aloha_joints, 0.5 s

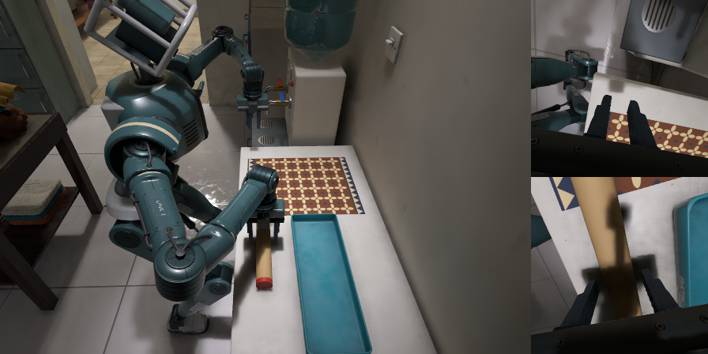R joints 77 69 -86 132 -99 87 -26, 328 -255 38, 0 0 -100, 100 -2 0, 60. L joints 109 65 -106 138 96 -85 -18, 308 223 105, 1 0 -100, 100 0 1, 24. Torso joints 318. Base. Camera 312 -829 752, 3 75 -66, 100 -4 0
[1.902, 1.128, -1.845, 2.407, 1.674, -1.482, -0.313, 0.22, 1.346, 1.209, -1.509, 2.308, -1.731, 1.518, -0.449, 0.55, 0.318, 0.000, 0.000, 0.000]

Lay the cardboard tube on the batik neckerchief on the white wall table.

[1.902, 1.129, -1.845, 2.407, 1.674, -1.482, -0.313, 0.22, 1.299, 1.199, -1.536, 2.291, -1.791, 1.476, -0.449, 0.52, 0.318, 0.000, 0.000, 0.000]
